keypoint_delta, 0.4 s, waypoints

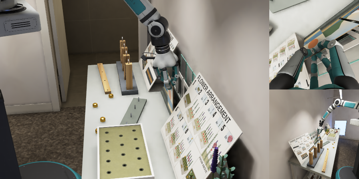R 137 596 1231, 21 98 3, 97 -21 10, 2, tips 0 -6 146, 29 -9 147, 6 8 147, -6 8 147, -29 -9 146. Base. Camera 784, -1 45 89, 100 2 0

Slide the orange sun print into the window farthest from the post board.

R438462627503499500495501499t500512493i500500500m494493495r506492494l500500500
